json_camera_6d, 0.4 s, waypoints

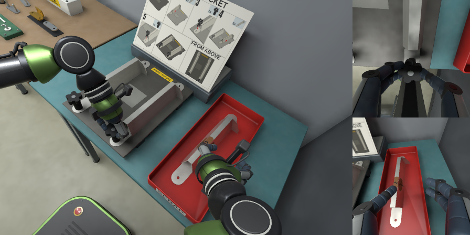R 127 101 480, 38 -7 92, 78 56 -28, 60, tips 0 -39 146, 12 38 146, -12 38 147. L -185 37 561, -12 56 82, 75 59 -29, 29, tips 0 23 144, 12 -23 146, -12 -24 146. Base. Camera 568, 12 -56 -82
{"right": {"position": [0.127, 0.101, 0.480], "rotation": [0.499, -0.823, -0.271, 0.779, 0.564, -0.276], "gripper": 0.060, "thumb": [0.000, -0.039, 0.146], "index": [0.012, 0.038, 0.146], "middle": [-0.012, 0.038, 0.147]}, "left": {"position": [-0.185, 0.037, 0.561], "rotation": [0.649, -0.581, 0.492, 0.751, 0.591, -0.292], "gripper": 0.029, "thumb": [0.000, 0.023, 0.144], "index": [0.012, -0.023, 0.146], "middle": [-0.012, -0.024, 0.146]}, "base": [0.000, 0.000, 0.000]}

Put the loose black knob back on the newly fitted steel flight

{"right": {"position": [0.127, 0.101, 0.480], "rotation": [0.499, -0.823, -0.271, 0.779, 0.564, -0.276], "gripper": 0.060, "thumb": [0.000, -0.039, 0.146], "index": [0.012, 0.038, 0.146], "middle": [-0.012, 0.039, 0.146]}, "left": {"position": [-0.186, 0.037, 0.561], "rotation": [0.867, -0.344, 0.362, 0.484, 0.755, -0.443], "gripper": 0.015, "thumb": [0.000, 0.002, 0.136], "index": [0.012, -0.004, 0.140], "middle": [-0.012, -0.003, 0.138]}, "base": [0.000, 0.000, 0.000]}
